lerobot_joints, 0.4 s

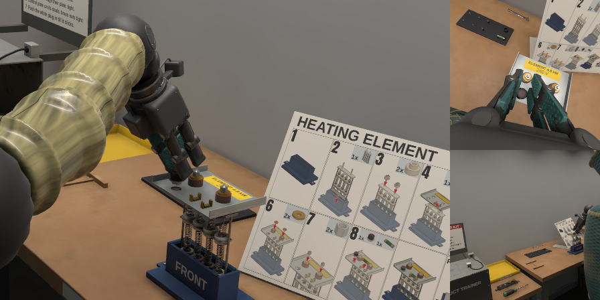R joints 104 71 85 127 75 68 45, 691 -287 230, 54 15 -83, 26 -97 -1, 20. Torso joints 595. Camera 169 -1254 646, 49 80 -34, 86 -50 9
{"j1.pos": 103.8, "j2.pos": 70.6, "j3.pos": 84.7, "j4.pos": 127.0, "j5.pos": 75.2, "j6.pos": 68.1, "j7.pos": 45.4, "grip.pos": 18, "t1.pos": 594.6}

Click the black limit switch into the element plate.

{"j1.pos": 103.1, "j2.pos": 70.7, "j3.pos": 83.9, "j4.pos": 127.2, "j5.pos": 74.0, "j6.pos": 67.2, "j7.pos": 45.8, "grip.pos": 11, "t1.pos": 594.6}
